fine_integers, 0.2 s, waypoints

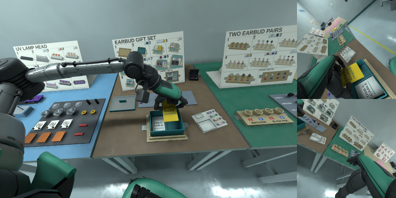R 302 -422 235, 0 0 -100, 98 21 0, 96, tips 15 -12 123, 21 106 124, 4 106 125, -13 107 122, -28 104 102. L 419 66 104, 1 -1 -100, -40 92 -1, 31, tips 15 -15 109, 16 -78 108, 6 -45 63, -10 -43 57, -22 -42 51. Base. Camera 169 33 425, 62 30 -72, 36 -93 -8
30162,-42197,23510,-19704,-24467,-6,9600,1505,-1210,12305,2109,10570,12422,398,10637,12530,-1252,10677,12160,-2815,10443,10219,41871,6574,10391,-6353,30726,-173,3129,1544,-1519,10877,1610,-7827,10833,638,-4470,6334,-974,-4255,5681,-2176,-4191,5134,0,0,0

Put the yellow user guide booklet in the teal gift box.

30217,-42221,23492,-19708,-24469,1,9600,1492,-1200,12307,2112,10562,12425,393,10631,12533,-1256,10666,12164,-2815,10434,10224,40032,7151,8661,-6331,30839,-107,1602,1549,-2010,10778,1663,-7409,10715,636,-4472,6326,-982,-4268,5670,-2143,-4195,5123,12,31,-4
